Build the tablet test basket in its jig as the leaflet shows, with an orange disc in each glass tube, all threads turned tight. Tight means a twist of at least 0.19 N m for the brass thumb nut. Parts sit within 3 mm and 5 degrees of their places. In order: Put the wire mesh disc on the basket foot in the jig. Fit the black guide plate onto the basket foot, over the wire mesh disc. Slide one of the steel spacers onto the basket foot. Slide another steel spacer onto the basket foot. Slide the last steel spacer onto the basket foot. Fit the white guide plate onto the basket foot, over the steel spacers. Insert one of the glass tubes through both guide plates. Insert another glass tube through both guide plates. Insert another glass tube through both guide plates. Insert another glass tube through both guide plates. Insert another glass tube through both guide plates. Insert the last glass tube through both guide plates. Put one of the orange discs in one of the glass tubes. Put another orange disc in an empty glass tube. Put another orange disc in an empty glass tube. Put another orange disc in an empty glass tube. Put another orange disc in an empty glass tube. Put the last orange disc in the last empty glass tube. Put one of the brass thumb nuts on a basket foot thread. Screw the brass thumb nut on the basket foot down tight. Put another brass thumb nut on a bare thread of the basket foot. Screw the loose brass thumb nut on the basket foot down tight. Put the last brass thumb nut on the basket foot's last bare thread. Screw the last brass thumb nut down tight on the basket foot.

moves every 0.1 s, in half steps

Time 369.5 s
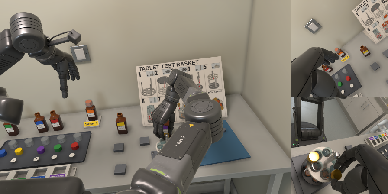C531 R504653430500600500420500439020t515529624i524564625m506564625r490540566l478539559e529598373 L432579411500600500498500400096t515512623i521394624m504394625r487393622l472396602e361567383

R501498496501602498500t501513496i499494498m500494498r500500498l501501498
R501496496500614500500t503522492i498489497m499490496r500500497
R500496497502616501500t504522492i498489497m499489496l501501497e580486412
R497496498502620501500t504520493r500500497l501500498
R497494498502612501500t504519494m500490496r500500497l501500498e553470423
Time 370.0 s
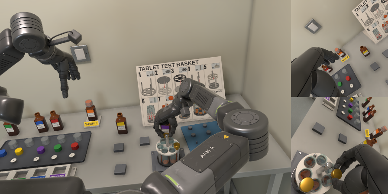C531 R504653430501600499405501530016t514532624i524564625m506563625r490540563l479540556e550594353 L433579411500600500498500400096t515512623i521394624m504394625r487393622l472396602e361567383

R497496498502594501500t503518494i499491497m500491496l500500498
R497496498502580501500t503516495i499492497m500493497r500500497l500500498e518468464 Le503498500
R497496498502566501500t503513496i499494498m500494498l500500498
R497494498502538501500t503512497m500495498r500501497l500501498
R496494499502514501500t503511497i499495499l500501498
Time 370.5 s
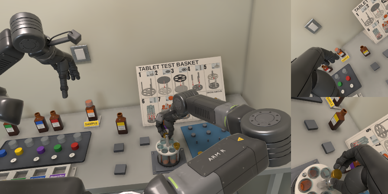C531 R504653430500600500442500582017t514531624i524563625m506563625r490540559l479540553e555588344 L433579411500600500498500400096t515512623i521394624m504394625r487393622l472396602e361567383

Rr500501498l500501498
Rt503511497m500495498r500501498
Rt503510497m500496498l500501499
Rr500501499
Rt502509498r499502499
R497494498t502510497
Rt503512497m499495498
hold
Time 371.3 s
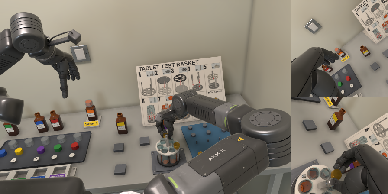C531 R504653430500600500443500582018t515530624i524563625m506563625r490543556l478542551e555588344 L433579411500600500498500400096t515512623i521394624m504394625r487393622l472396602e361567383

hold
R497494498500498500500t502508498i499496499m500497499
R496494499500492500500t500502500i500499500m500499500
R497494500501468498500t500499500i500501500m500501500e499524509 Le503498500
R498496499501440498500t500499500i500501500m500502500
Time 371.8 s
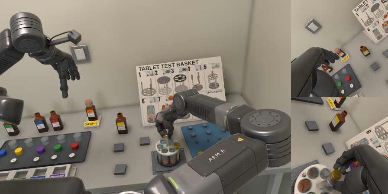C531 R504653430500600500436500577020t515529625i524564625m506563625r489543556l478542551e555589345 L433579411500600500498500400096t515512623i521394624m504394625r487393622l472396602e361566383

R500498497500422500500t500499500i500502500
R498498499498408499500
R498498499500396500500t500499500
R497498498500388500500
R497498498500384500500m500501500r500498504l501498502e421512586
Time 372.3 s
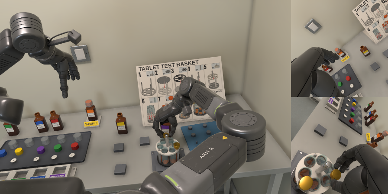C531 R504653430500600500401500514022t515528625i524566626m506565625r489543556l478542551e546597359 L433579411500600500498500400096t515512623i521394624m504394625r487393622l472396602e361566383

R497498498501382498500r500499503l500499503
R498496496501386498500r500498507l501498506
R498498496500424497500m501501500r500500504l500500504
R501498496498468496500r500499503l500500502
Rr500500502l500500502
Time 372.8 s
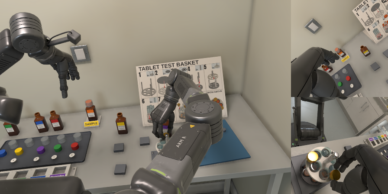C531 R503653430499600500424500435024t515527625i524566626m506566625r490541562l478540556e528598374 L432579411500600500498500400096t515512623i521394624m504394625r487393622l472396602e361566383

Rr500500502
Rr500500502
Rl501500501
R497498500r500499501
R497500500r500499501l501500501
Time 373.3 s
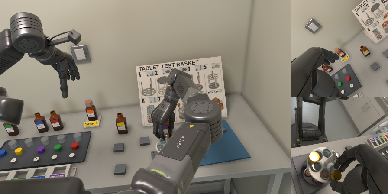C531 R504653430500600500424500435024t515527625i524566626m507566625r490541565l479540558e528598374 L433579411500600500498500400096t515512623i521394624m504394625r487393622l472396602e361566383

R498500499
Rr500500501l500499501
hold
hold
R498498499502502501500t500503500i500497500m500498500
R498498499502512501500t500504499e509494494
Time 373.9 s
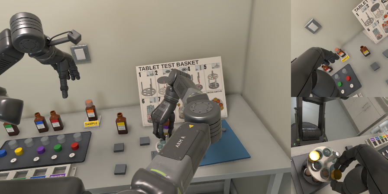C531 R504653430500600500424500435023t515528625i524565626m507566625r490540566l478539560e528598374 L433579411500600500498500400096t515512623i521394624m504394625r487393622l472396602e361566383

R500498497500550500500t501514496i499493498m499494498r500500498l501501498
R500496497500590500500t502519494i498491497m499492497r500500497
R501496496500612500500t502514496i498492498m499494498l501501497e594494417
R498496496502616501500t503515495i498491497r500500497
R497496498502618501500t503517494i499490496m500493497r500500497l500500498
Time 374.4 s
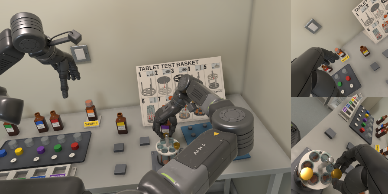C531 R504653430501600500400501502017t514532624i524564626m506563625r490540563l479540557e545597359 L433579411500600500498500400096t515512623i521394624m504394625r487393622l472396602e361566383

R497496498502616501500l500500498e559474422
R496496499502602501500i498489497m500492497r500500497l500500498
R496494499502586501500t503517495l500501498
R496494499502574501500t504521493i498488497m500491497r500501497l500501498e514474473
R496494499502548501500t503518494i499489497m500493497r500501497l500501498 Le503502502
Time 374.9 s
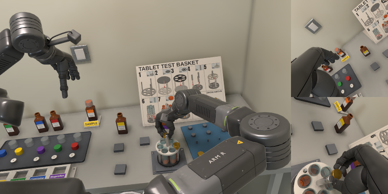C531 R504653430501600500436500577016t514531624i524563625m506562624r490540559l478541554e555590345 L433579411500600500498500400096t515512623i521394624m504394625r487393622l472396602e361566383

Rt503512497i499493498m500497499l500501498
R497496500t503511497i499494498r500501498l500501498
hold
R498496499500502500500t503509498i499496499m500498499r500501499
Rr500502499
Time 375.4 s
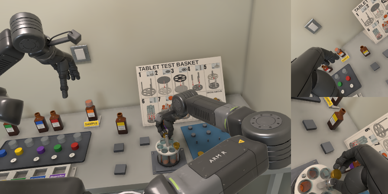C531 R504653430500600500443500582017t515531624i524563625m506563625r490542556l478542551e555590344 L433579411500600500498500400096t515512623i521394624m504394625r487393622l472396602e361567383

R497496498500500500500t502510497i498495498
Rt502509498i499495499
Rt501505499i499497499m500499500r499500500
R497496498500498500500t501500500i501500500m500499500r500499500
R497496498500482500500t500499500i500501500m500501500
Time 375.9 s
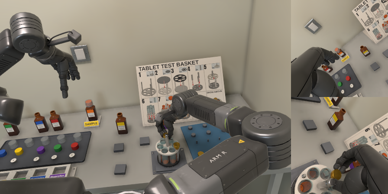C531 R504653430500600500443500582019t514530624i524564625m506563625r490543556l478542551e555590344 L433579411500600500498500400096t515512623i521394624m504394625r487393622l472396602e361567383

R498498499500454500500t500499500i500502500m500502500e495526514 Le504500501
R498498499500432500500t500499500i500502500m500503500
R498498499500418500500t500499500m500502500
R498498499500404500500m500500499
R497498498500392500500i500501500m500499500r500499502l500499501
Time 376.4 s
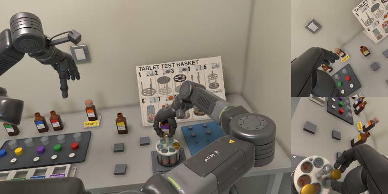C531 R504653430500600500404500526023t515528624i524566626m506565624r490542556l478542551e551596352 L433579411500600500498500400096t515512623i521394624m504394625r487393622l472396602e361567383

R497498498500386500500m500500501l501498504
R497498498501382498500m500501501r500498506l500499503e413508593
R497498498501382498500r500499504l501499505
R500496497501398498500
R500496497500442497500r500500502l501499504
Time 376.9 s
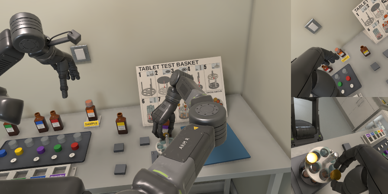C531 R503653430499600500422499437024t515527625i524567626m506566625r490541561l479540557e531599372 L432579411500600500498500400096t515512623i521394624m504394625r487393622l472396602e361567383

R501496496500480497500r500500502l500500502
R502496497l500500501
Rr500500502
R498498499
Rt500502500i499498500m500498500r500500503l500499501
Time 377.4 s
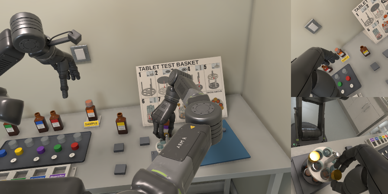C531 R504653430499600500424500435024t515527625i524567626m506566625r490540564l478540558e528599374 L433579411500600500498500400096t515512623i521394624m504394625r487393622l472396602e362567383

Rt501503499
R498498499501506498500t501513497i499493499m500494498r499500500l501500500
R500498497501542498500t502523492i499489496m500490495r500500497l501501498e535494478
R500498497500584500500t503525491i499488496m499489495
R500496497500608500500t503523492r500500497l501500497
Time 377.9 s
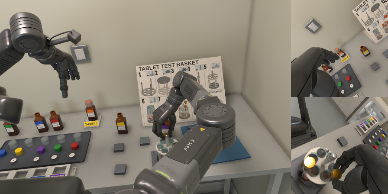C531 R504653430501600500405501468016t514532623i524563625m506563624r490540563l479540557e535598369 L433579411500600500498500400096t515512623i521394624m504394625r487393622l472396602e362567383

R498496496502618501500r500500497l500500498e589492414
R498496496502618501500t504520493m500491497l500500498
R497496498502618501500t504518494i498490497m500492497r500500497l500500498e565474413
R497496498502604501500t504516495i498491498m501493498l500501498
R497496498502590501500t503515496i498492498m500494498r500501497l500501498
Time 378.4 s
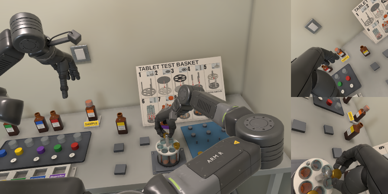C531 R504653430501600500420501560016t515532624i524564625m506563625r490540559l479540554e553594348 L433579411500600500498500400096t515512623i521394624m504394625r487393622l472396602e361567383

R497496498502578501500t503512496i498493498m500495498l500501498e518474468
R496496499502556501500t503511497i498494498m500496498r500501498l500501498
R496496499t502509498i499495499m500497499
Rr499501498l500501499
hold
Rt502509497i499496498m500498499r499501499
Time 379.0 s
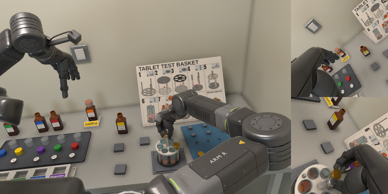C531 R504653430500600500443500582017t515531624i524564626m506562625r490542556l478542551e555590344 L433579411500600500498500400096t515512623i521394624m504394625r487393622l472396602e361567383

Rt502506499i499497499r500501500
R497498498500498500500t500501500i500499500m500499500r501500500
R497498498500488500500t500499500i500501500m500501500
R498498499500462500500t500499500i500502500m500502500r500499500
R498498499500436500500t500498500i500503500m500503500
R498498499500420500500
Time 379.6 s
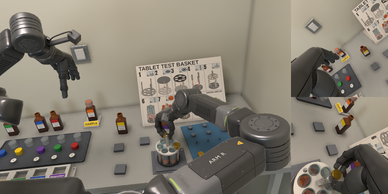C531 R504653430500600500425500566022t515528625i524566625m506564625r490541556l478542551e554593346 L433579411500600500498500400096t515512623i521394624m504394625r487393622l472396602e361567383

R498498499500406500500m500501500
R497498498500394500500r500499502l500499502
R497498498500388500500r500499504l500499503e433512583
R497496498500384500500l501498505
R498496499501382498500i500499500m500501501r500500506l500499502
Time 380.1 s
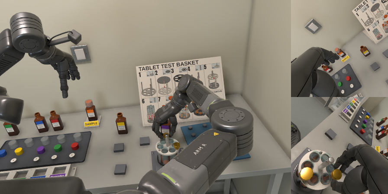C531 R504653430500600500402500480024t515527625i524567626m506565625r490540560l478541554e540597364 L433579411500600500498500400096t515512623i521394624m504394625r487393622l472396602e361567383

R497498498501392498500l501498503
R498496496500434497500r500500504l501498503
R500496497500474497500
Rt501500500r500500502l500500502
hold
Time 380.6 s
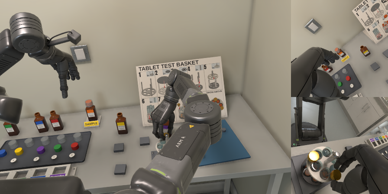C531 R503653430499600500425500434024t515527625i524566626m506567626r490540565l479538558e528599374 L433579411500600500498500400096t515512623i521394624m504394625r487393622l472396602e362567383

hold
Rl500501501
Rt500504500i500496500m501496500
R498496499500504500500t500506499i499497500m500497499
R500496497500514500500t501516496i499492498m500492497r500500498l500500498
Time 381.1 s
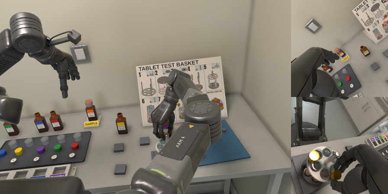C531 R503653430500600500424500435020t515529625i524564626m506564626r490540566l479539560e528599374 L432579411500600500498500400096t515512623i521394624m504394625r487393622l472396602e361567383

R500498497500554500500t500503499i500498499m500498499r499500500l501500500e547492465
R498498496501592498500t501505498i500495498m500497499r500500499l500500499
R498496496500614500500t501509497i499494498m500495498r500500497l500500498
R500496497502618501500t502513497i498493498m500494498l501500497e587494410
R500496497502620501500t503516496i498492498m500493498
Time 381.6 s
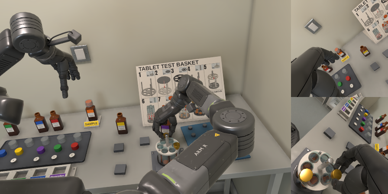C531 R504653430501600500400501504017t514531624i524563625m506563625r490540563l479539557e545597359 L433579411500600500498500400096t515512623i521394624m504394625r487393622l472396602e362567383

R497496498502614501500t503517495i498491497m500492497r500500497l501501498e558474419
R497496498502600501500t503515495l500500498
R497496498502584501500t503513496i499492498m499494498r500500497l500500498e524468460
R497496498502572501500t503510497i499494498m499495498r500501497l500500498
R497496498502546501500t502508498i499495499m500497499l500501498
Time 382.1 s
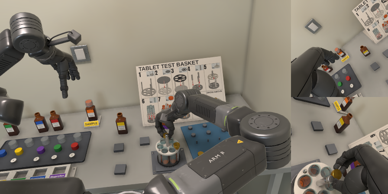C531 R504653430500600500436500577017t515531624i524563625m506562625r490540559l479540554e555590345 L433579411500600500498500400096t515512623i521394624m504394625r487393622l472396602e361567383

Rt502506498i499496499m500498499l500501498
R497496500500504500500r500501499l500501499
Rt502506499r499502499
Rt502508498m500497499
Rt501504500i500498500m500499500r499500500
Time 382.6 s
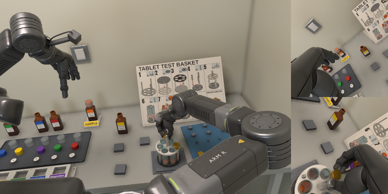C531 R504653430500600500443500582018t515530624i524563625m506562625r490543557l478541552e555590344 L433579411500600500498500400096t515512623i521394624m504394625r487393622l472396602e361567383

R497496498500496500500t500501500i500501500m500501500r501499500
R497498498500480500500t500499500
R498498499498452499500t500499500i500502500m500502500r501499500e495532514 Le502502501
R498498499500432500500t500499499
R500498497500416500500
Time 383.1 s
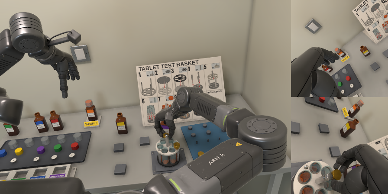C531 R504653430500600500418500557022t515528624i524565626m506565625r491541557l478541552e554594347 L433579411500600500498500400096t515512623i521394624m504394625r487393622l472396602e361567383

R498498499500402500500
R497498498500390500500i500501500m500501500r500500501
R497498498500384500500e427512588
R497496498501382498500m500501500r499500503l500500502
R498496499501382498500t500500501r499499504l500499503
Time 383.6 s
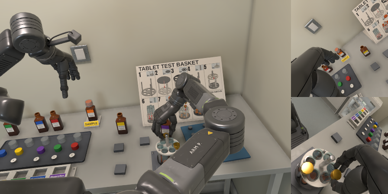C531 R503653430500600501407500464023t515528624i524566626m506566625r490541559l478541553e539599365 L433579411500600500498500400096t515512623i521394624m504394625r487393622l472396602e362567383

R498496496500404500500l500499503e413496570
R498496496498446499500r500498503
Rr500500502l500500502
Rr500500502
hold
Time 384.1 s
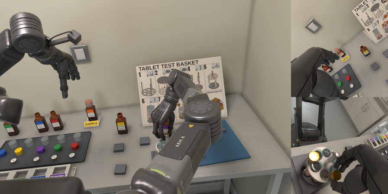C531 R504653430499600500424499435024t515527625i524566626m506566625r490540564l478540557e528598374 L433579411500600500498500400096t515512623i521394624m504394625r487393622l472396602e362567383

Rr500500502l501500502
hold
Rt500502500i499499500r500501502l501499503
R498498499501502498500t501509498i499495499m500497499r500501500l500499501
R500498497501524498500t500503500i500498500m500499500r500500501l500499501
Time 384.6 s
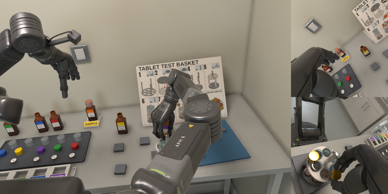C531 R504653430501600500423500436020t515530624i524564625m506565625r490540566l479539559e528598374 L433579411500600500498500400096t515512623i521394624m504394625r487393622l472396602e362567383

R500498497500566500500t501506498i500497499m500498499r500500499
R500498497502602501500t502514496i499493498m500495498r500500498l500500498
R500496497502616501500t503520493i498490497m500492497r500500497l501500497e594496410
R498496496502620501500t503520493i498490497r500500497
R497496498502618501500i498489497m500492497r500500497l501501497e568478416
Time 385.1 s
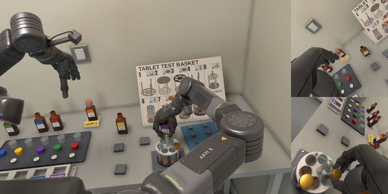C531 R504654430501600500402501521017t514532624i524564625m506563624r490540563l479539557e547598357 L433579411500600500498500400096t515512623i521394624m504394625r487393622l472396602e362567383

R495494496502610501500t504518494r500500497
R497494498502594501500t504517495i498490497r500500497l501501498e534470446
R496496499502582501500t504516495m499494498r500500497l500500498
R496496499502564501500t504513496i499492497m500496498l500500498
R496494499502536501500t503509498i499495499m500499500r500501497l500500498
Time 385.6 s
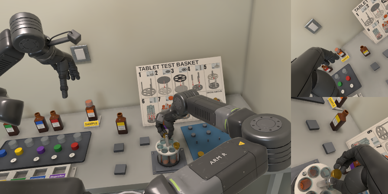C531 R504654430500600500441500581017t514531624i524564625m506563624r490540559l479540553e555591344 L433579411500600500498500400096t515512623i521394624m504394625r487393622l472396602e361567383

Rt503510497i499495498l500501498
Rt503511497i499494498m500497499
R497496498500500500500t503512496r500501499
Rt503513496l500501499
Rt502511497
R496496499500498500500t501504499i499498499m500499499
R496496499500494500500t500499500i500501500m500501500r500499500l500499501
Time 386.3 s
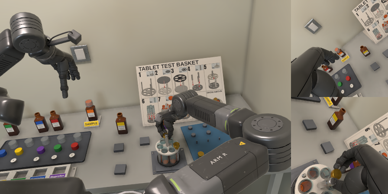C531 R504654430500600500443500582018t515531624i524564625m506563624r490542556l478542551e555591344 L433579411500600500498500400096t515512623i521394624m504394625r487393622l472396602e362567383

R498496499500474500500t500499500
R500498497498448499500t500499500i500502500m500502500
R498498499500430500500i500501500
R498498499500414500500
R498498499500400500500
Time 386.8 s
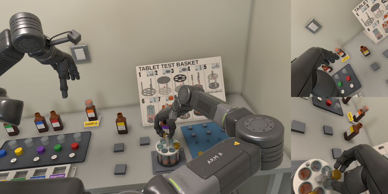C531 R504653430500600500412500547022t515528624i524566625m506565624r490541557l478541552e552595350 L433579411500600500498500400096t515512623i521394624m504394625r487393622l472396602e362567383

R497498498500388500500t500499500r500500502l501500501
R497498498500384500500e423508590
R497498498500382500500l501499502
R498496499501382498500m500501501r500500502l501498502
R498498496501412498500l501498503
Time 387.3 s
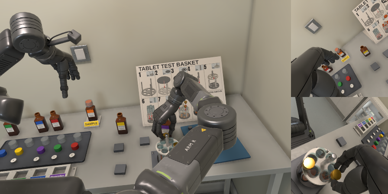C531 R503654430499600500413499450023t515528624i524566625m506565624r491540559l479540554e533599371 L433579411500600500498500400096t515512623i521394624m504394625r487393622l472396602e361567383

R500496497500458497500r499501504l500500505
R502496497500488497500r499500504
Rr500500503
Ri500501500r500500502
Rr500500502l500500501
